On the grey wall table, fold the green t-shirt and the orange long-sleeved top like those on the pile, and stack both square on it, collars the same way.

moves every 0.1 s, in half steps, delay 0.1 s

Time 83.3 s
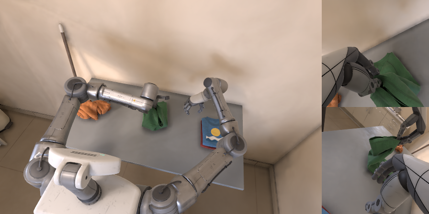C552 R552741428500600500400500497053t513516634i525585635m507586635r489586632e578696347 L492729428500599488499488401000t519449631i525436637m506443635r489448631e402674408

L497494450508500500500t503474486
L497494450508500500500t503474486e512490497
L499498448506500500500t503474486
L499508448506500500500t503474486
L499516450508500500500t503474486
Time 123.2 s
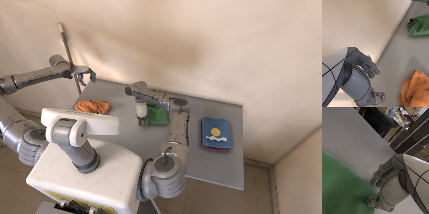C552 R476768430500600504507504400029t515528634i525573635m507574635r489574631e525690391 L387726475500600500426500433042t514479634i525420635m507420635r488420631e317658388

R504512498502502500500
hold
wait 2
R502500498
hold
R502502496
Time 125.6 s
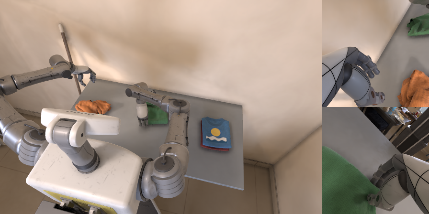C552 R477771431500600506507506400022t516532634i525570635m507571635r489570631e524692391 L387726475500600500426500433042t514479634i525420635m507420635r488420631e317658388

R502502502t503530488i498483494m500491497r500496500
Rt503531487i498482494m499490497
R500502500t502523489m499492497r500497500
R502502502t502522490i499486495
R502502502t502523489i498485494m500492497r500497500
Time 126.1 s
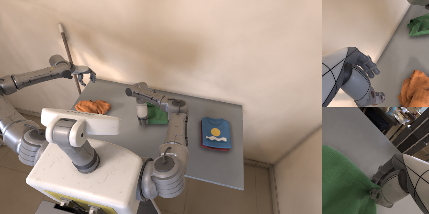C552 R477772432500600505506505400004t518545630i524564634m506566634r489565631e523692391 L387726475500600500426500433042t514479634i525420635m507420635r488420631e317658388

R502502502t502523489i498484494
R502502502t502523489i498483494m500491497r500497500
R502504502t502523489m500491497
R502504502t502524488i498482493
R502502502t502524488m500490497r500499500
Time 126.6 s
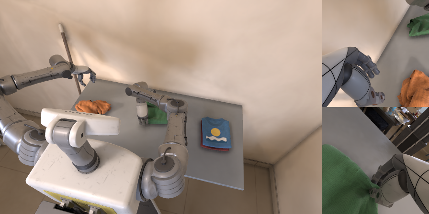C552 R477772433500600505506505400003t518546631i525564634m507566634r489562631e522692391 L387726475500600500426500433042t514479634i525420635m507420635r488420631e317658388

R502502502t502524488i497481493r500499500
R502504502t502525488
R502504502t502525488m499490496r500499500
R502504504t502526488i498480492m499489496r500498500
Rt503526487
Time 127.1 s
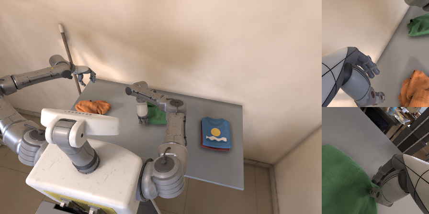C552 R477772434500600505506505400002t518546631i523564635m507565635r489560631e521692391 L387726475500600500426500433042t514479634i525420635m507420635r488420631e317658388

Rt503526487
Rt503526486i499478491
Rt503526487
Rt503526487
Rt503526486m499489495r500499500
Rt503526486
Rt503526486m500488495
Rt503526486
Rt503526486
Rt503526486
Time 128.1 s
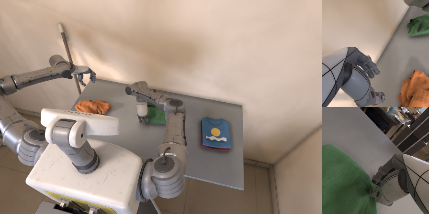C552 R477772434500600505506505400002t518547631i523565635m507564635r489558631e520692392 L387726475500600500426500433042t514479634i525420635m507420635r488420631e317658388

R502502498t503526486
R500490498t503526486
R496478494t503526486
R489478481t503527486
R482482467t503527486
R476490459t503527486
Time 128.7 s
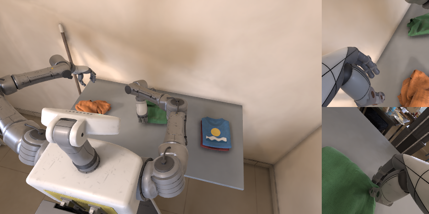C552 R476769433500600505506505400002t518546632i523564635m507564635r489558631e522691392 L387726475500600500426500433042t514479634i525420635m507420635r488420631e317658388

R474496458t503527486
R474498458t503527486
R474498458t503527486
R474498458t503527486i498478491
R474498458t503527486e498504500
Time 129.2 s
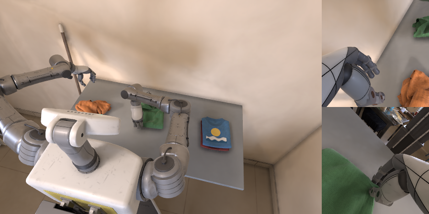C552 R469768423500600506506506400002t518546632i523564635m507564635r489558631e525692390 L386726475500600500426500433042t514479634i525420635m507420635r488420631e317658388

R474498458t503527486e496504500
R474498460t503528486r500499500e494506500
R474500460t503528486e494508498
R474500458t503528486m499489495
R474498458t503528486i500477491
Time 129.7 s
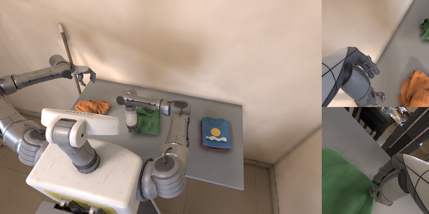C552 R462768413500600506507505400002t518546632i522564636m507563635r489557631e526694390 L387726475500600500426500433042t514479634i525420635m507420635r488420631e317658388

R474498458t503528486
R474498460t503528486
R474498458t503530485m499487495r500499500
R472498458t503530485
R472498458t503530484
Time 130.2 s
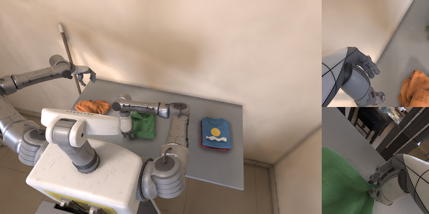C552 R455768403500600506506506400001t518545632i530560635m507564636r489557631e525696389 L387726475500600500426500433042t514479634i525420635m507420635r488420631e317658388

R474500458498500502500t504531484m499486493r500499500
R474500458t504531484r500499500
R474498460t504531484
R474498464t504531484r500499500e482502503
R473498482500508500500t504531484
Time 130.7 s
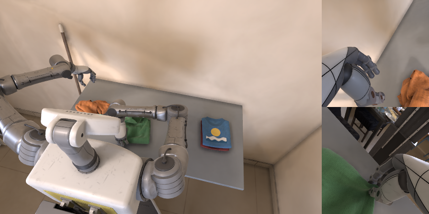C552 R446768391499600505506505400000t518545633i530560635m506563636r489555631e521699389 L387726475500600500426500433042t514479634i525420635m507420635r488420631e317658388

R474498504500518500500t504531484
R475498517500524500500t504531484
R475498519500524502500t504531484
R477498519500524502500t504531484
R477498521502524500500t504531484
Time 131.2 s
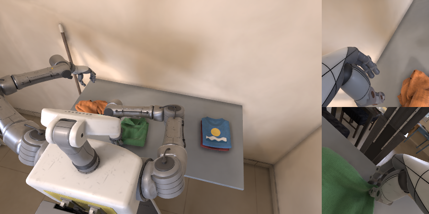C552 R439768394500600504489504401000t518546633i530560635m506563636r489555632e518700389 L387726475500600500426500433042t514479634i525420635m507420635r488420631e317658388

R477498521502524500500t504531484i491480491
R479498521502524500500t504531484
R481498523500522500500t503530485
R481498525500522500500t503529485i500475490m500489495
R483498525502524502500t503530484
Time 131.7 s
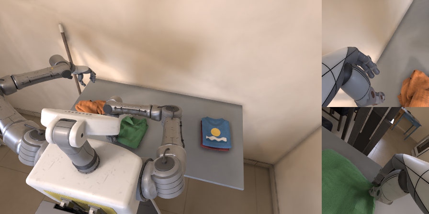C552 R433768400502600504469505405000t518547633i519564636m506560635r489555631e514701389 L387726475500600500426500433042t514479634i525420635m507420635r488420631e317658388

R485498525502524502500t503530484
R485498525502524500500t504530484i502475489m500489495
R486498527500524500500t504531484
R486498527500524502500t504531484
R488500527502524500500t504531484r500499500
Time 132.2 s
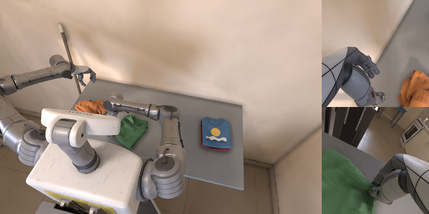C552 R429768408503600504448505414000t518546633i521563636m507561635r489555631e512701389 L387726475500600500426500433042t514479634i525420635m507420635r488420631e317658388

R490500529502522500500t504531484
R492498530502522500500t504531484
R492498530500524502500t504531483
R494496530500524502500t504531483
R496498530502524500500t504531483
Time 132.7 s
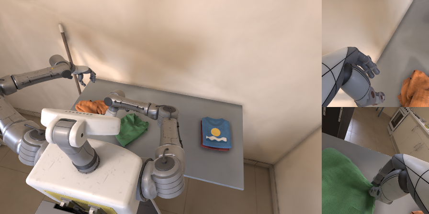C552 R426768416503600503431504427000t518546633i521563636m507561636r489554631e511702389 L387726475500600500426500433042t514479634i525420635m507420635r488420631e317658388

R496498530502524500500t504531483e492492504
R498498530502524500500t504531483
R500498528502522500500t504531483
R501498516t504531483
R502498504500504500500t504531483
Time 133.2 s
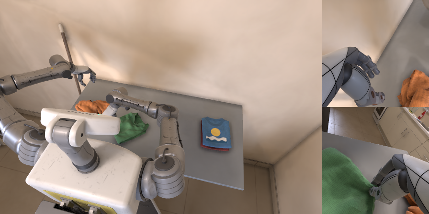C552 R425768424504600503419505442000t518546633i521563636m507561636r489554631e510700389 L386726475500600500426500433042t514479634i525420635m507420635r488420631e317658388

Rt504531483
Rt504531483
Rt504531483
R502498504502506500500t504531483
R501498518502514500500t504531483
R502498528500520502500t504531483
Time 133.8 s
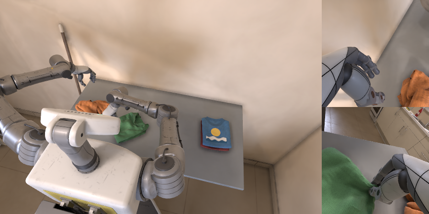C552 R425768425505600503417505445000t518546633i521563636m507561636r489554631e510700389 L386726475500600500426500433042t514479634i525420635m507420635r488420631e317658388

R504496530500524502500t504531483
R506498530500524500500t504531483
R508498531500524500500t504531483
R510498529502524500500t504531483
R512498529502524500500t504531483
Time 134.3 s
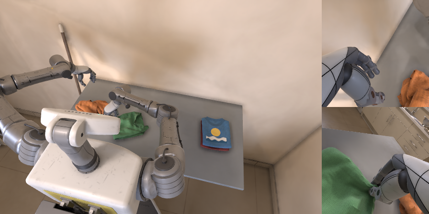C552 R426768434505600501407505465000t518546633i521563636m507561636r489554631e511701389 L387726475500600500426500433042t514479634i525420635m507420635r488420631e317658388

R512498529502524500500t504531483
R512498529502524500500t504531483
R514498529500524500500t504531483
R516498527500524500500t504531483
R518498527502522500500t504531483
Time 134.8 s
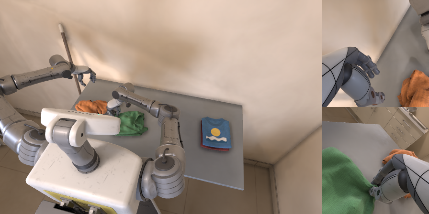C552 R429768443505600500401505486000t518546633i521563636m507561636r489554631e512701389 L387726475500600500426500433042t514479634i525420635m507420635r488420631e317658388

R519498525502522500500t504531483e508494502
R521496525502524500500t504531483
R521496525502524500500t504531484
R521498523500524502500t504531484
R523498521500524502500t504531483m499488494
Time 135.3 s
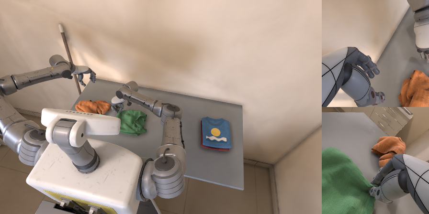C552 R434768450505600499400505507000t518547633i521563636m507561636r489554631e516700389 L387726475500600500426500433042t514479634i525420635m507420635r488420631e317658388

R525498521502524500500t504531483
R525498519502524500500t504531483
R527498520500522500500t504531483
R529498520500522500500t504531483
R527498518502524500500t504531483
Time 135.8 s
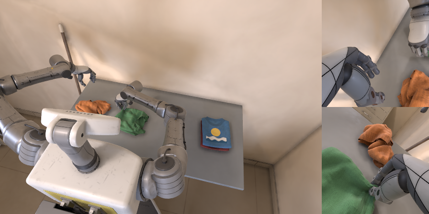C552 R439768456505600498404505526000t518547633i521563636m507561636r489554631e520701388 L387726475500600500426500433042t514479634i525420635m507420635r488420631e317658388

R527498516502524500500t504531483
R529498514500524500500t504531484
R531498514500524500500t504531484
R531498512500524500500t504531483
R531498510500524500500t504531483
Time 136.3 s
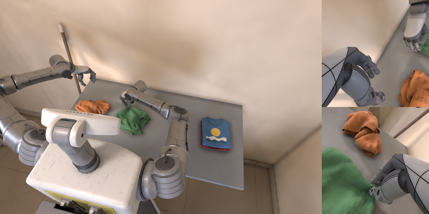C552 R447768461504600497412505548000t518547633i521563636m507561636r489554631e525702386 L387726475500600500426500433042t514479634i525420635m507420635r488420631e317658388

R533498510502524500500t504531483
R532498508502522500500t504531483
R534498508500522500500t504531483
R534498506500524500500t504531483
R534498504500524500500t504531483e514504493
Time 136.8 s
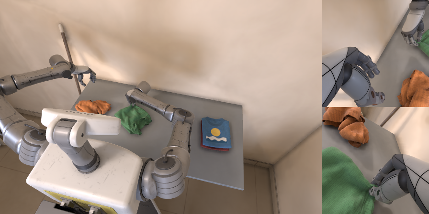C552 R455768464504600496423505564000t518547633i521563636m507561636r489554631e530704384 L387726475500600500426500433042t514479634i525420635m507420635r488420631e317658388

R534498502500524500500t504531483e514504493
R536498502500524500500t504531484
R534498500502524500500t504531484
R534498500502524498500t504531483
R534498496500522498500t504531483
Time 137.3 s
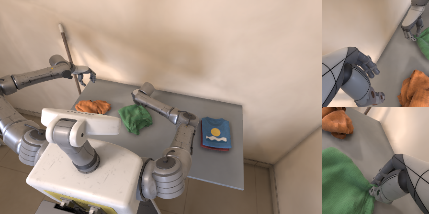C552 R463768466502600496439505579000t518547633i521563636m507561636r489554631e535707381 L387726475500600500426500433042t514479634i525420635m507420635r488420631e317658388

R534498496500522500500t504531483
R534498494500524500500t504531483
R536500494500524500500t504531483
R535498492500524500500t504531483
R533498490500524500500t504531483
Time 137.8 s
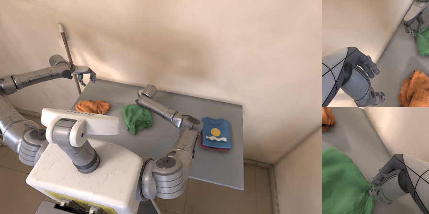C552 R473768465502600495459505591000t518547633i522563636m507561636r489554631e541711376 L387726475500600500426500433042t514479634i525420635m507420635r488420631e317658388

R533500488500524500500t504531483
R535498488500522500500t504531483
R535500486500522498500t504531483
R531498486500524498500t504531483
R531498484500524500500t504531483e511508489
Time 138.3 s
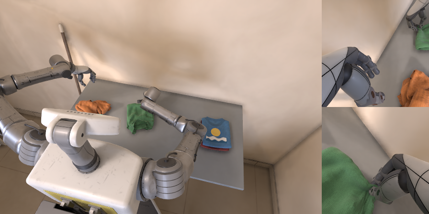C552 R481768463501600495477505597000t518547633i522563636m507561636r489554631e544714372 L387726475500600500426500433042t514479634i525420635m507420635r488420631e317658388

R531498482500524500500t504531483
R531498480500524500500t504531483
R529498480500524500500t504531483
R529500480500524498500t504531483
R523500483500518498500t504531483
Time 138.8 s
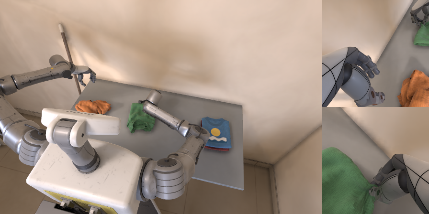C552 R489768459499600495501505600000t518547633i522563636m507561636r489554631e548718367 L387726475500600500426500433042t514479634i525420635m507420635r488420631e317658388

R513498489t504531483
R502496496500502500500t504531483
R500498498t504531483
Rt504531483
Rt504531483
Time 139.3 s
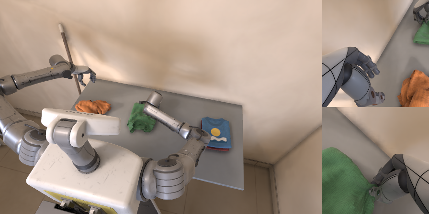C552 R491768457500600495507505600000t518547633i522563636m507561636r489554631e548719366 L387726475500600500426500433042t514479634i525420635m507420635r488420631e317658388

Rt504531483 L508498496t500499500i500499500
Rt504531483 L532508494500496500500i500500501
R502498498500500502500t504531483 L557520491500494500500i500501500m500501500r500501500
Rt504531483 L569526490500492500500t500496500e528526534
R502500498500500502500t504531483 L571524490498492498500t501492499i500504499m500503500
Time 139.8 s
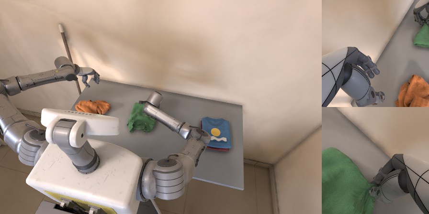C552 R491768457499600495507505600000t518547633i522563636m507561636r489554631e548719366 L394729474500600500428500431041t514478634i525421635m507420635r488420631e319661391

R500498496500500502500t504531483 L571524488498492498500t500499500i500501500m499500500r500501500
R500498496t504531483 L569524488500490498500t500496499i500503500m500502500r500501500
R502498496500500502500t504531483 L569524488500490498500t499503501i500500501m500501500r500501500
Rt504531483 L569524488500492498500r500502500
R502498498500500502500t504531483 L571524490500492500500r500501500
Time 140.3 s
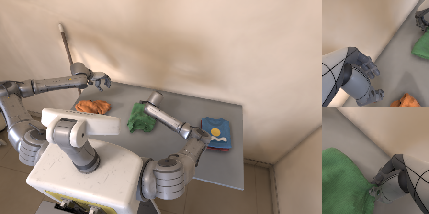C552 R491768457497600494507506600000t518547633i522563636m507561636r489554631e549719366 L412736472502600498434500425035t515474634i525423635m507423635r488421631e326669398

Rt504531483 L569524490500492500500t500499500i500501500r500502500
R502498498502498502500t504531483 L569526490500492498500t500499500m500501500r500501500
R500498496502498504500t504531483 L569526490500492498500i500502500r500501500
R502498496t504531483 L569524490500490498500t500499500m500501500
Rt504531483 L569522490500490498500m500501500r500501500e553536525
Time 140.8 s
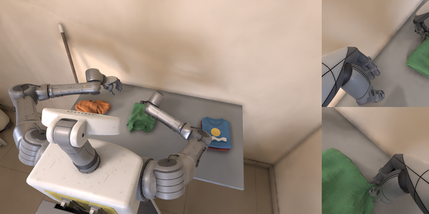C552 R491768457495600495506505600000t518547633i522563636m507561636r489554631e550719365 L430743470503600498440500420034t514475634i525424636m507424635r488423631e336681404

R502498498500500502500t504531483 L569524490498492498500m500501500
Rt504531483 L569526490498492500500t500499500i500501500m500502500r500502500
R500498498500500504500t504531483 L565536492498490500500t500499500r500501500
R500498498500500504500t504531483 L562544494498490500500t500498500i500502500r500502500
R502498498500500504500t504531483 L560550496496490500500m500501500r500501500
